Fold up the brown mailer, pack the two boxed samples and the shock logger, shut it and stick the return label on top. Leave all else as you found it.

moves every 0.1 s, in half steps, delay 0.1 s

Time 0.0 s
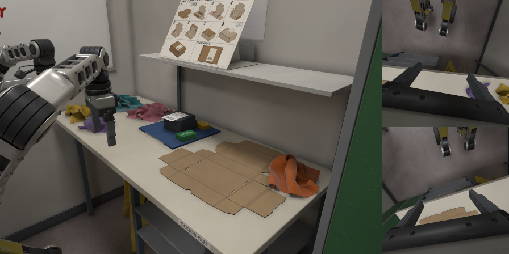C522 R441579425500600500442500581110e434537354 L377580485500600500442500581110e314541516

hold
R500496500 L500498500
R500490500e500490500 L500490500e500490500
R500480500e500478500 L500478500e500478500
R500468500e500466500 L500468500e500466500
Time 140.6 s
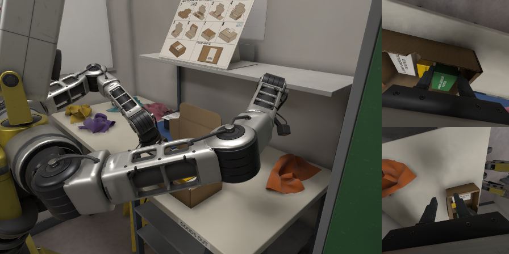C522 R543594425481597515427497431040e521553354 L482627456530591527432500573051e419553489

L500526500
L498516501
L500508500
L500504500500500500510
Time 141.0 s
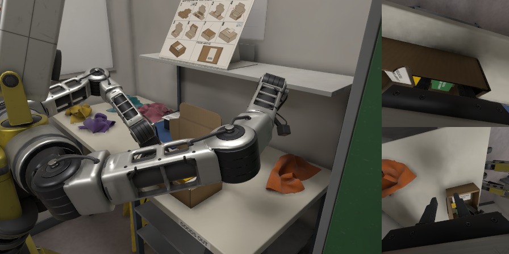C522 R543594425481597515427497431040e521553354 L482632456530591527432501573051e420554489

L500504500500500500508
hold
hold
hold
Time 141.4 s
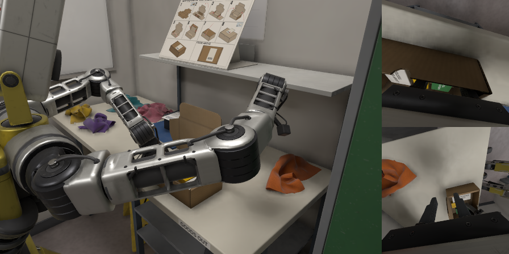C522 R543594425481597515427497431040e521553354 L482633456530591528432500573059e420554489

hold
L500460500
L498420501
L495394508e471442502
L494392516499504503481e461440506
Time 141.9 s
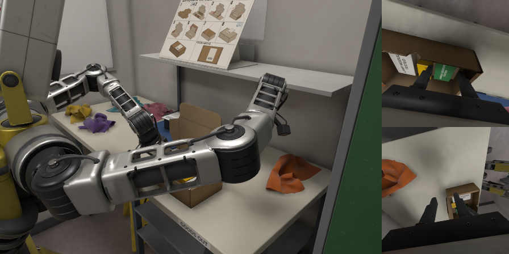C522 R543594425481597515427497431040e521553354 L482622456531591527432501573059e418550489

L490412525501524504500
L487440535499546506500
L481458544500558507500
L480462549500560507500
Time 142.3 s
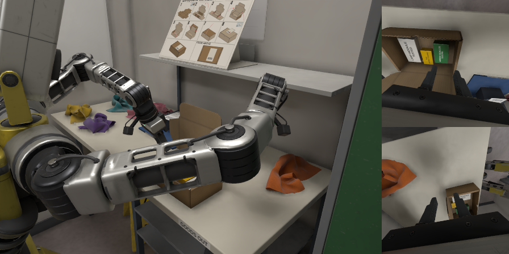C522 R543594425481597515427497431040e521553354 L478603463534592518456499590040e402542496

L479466552500560507500
L478470555500560507500
L481476555501562509500
L488478555501562509500
